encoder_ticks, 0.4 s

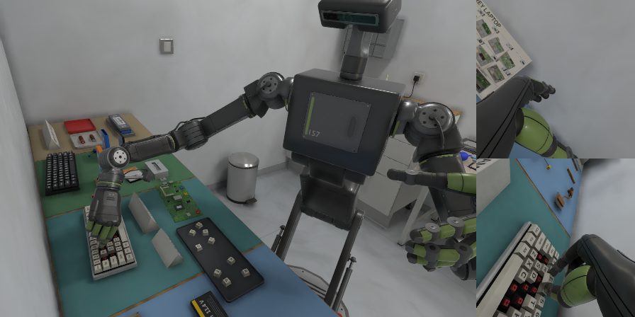R joints 32 46 -18 68 77 -60 -80, 580 -417 55, 37 -18 -91, 48 88 2, 4, tips 14 32 125, 16 57 126, 6 44 68, -10 42 60, -22 40 55. L joints 39 30 7 118 -120 79 -94, 524 200 433, 33 -93 -17, -92 -36 14, 96, tips 15 12 123, 21 -106 124, 4 -106 125, -13 -107 122, -28 -104 102. Torso joints 449. Base. Camera 895 165 633, -77 -45 -46, -54 84 8
2417,2574,1846,2827,2928,1362,1141,4,14,32,125,16,57,126,6,44,68,-10,42,60,-22,40,55,2497,2387,2125,3394,687,2950,975,96,15,12,123,21,-106,124,4,-106,125,-13,-107,122,-28,-104,102,449,0,0,2048

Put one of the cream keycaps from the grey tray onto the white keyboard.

2402,2568,1846,2829,2915,1384,1159,0,14,37,123,17,52,125,6,44,68,-10,42,60,-21,40,55,2497,2387,2125,3394,687,2950,975,96,15,12,123,21,-106,124,4,-106,125,-13,-107,122,-28,-104,102,449,0,0,2048
